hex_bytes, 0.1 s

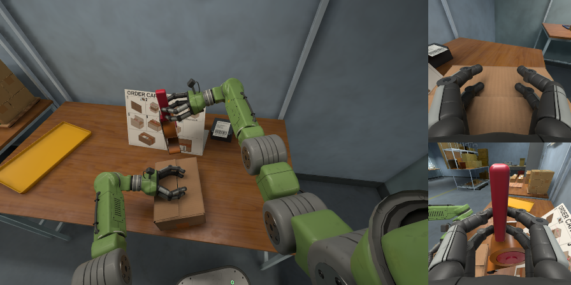R -179 453 535, -96 21 -18, -19 0 98, 15, tips 18 -15 145, 18 16 146, -18 16 146, -18 -15 146. L -129 661 345, 94 30 18, 19 0 -98, 60, tips 18 38 146, 18 -38 147, -18 -38 147, -18 38 146. Base. Camera 802, 0 77 64, 100 0 0

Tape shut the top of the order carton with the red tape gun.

6FF7DB8257FC7F77ECFFF800800800800800800800800800800800800800800800800800800856800800800800800800800800800800800800800800800
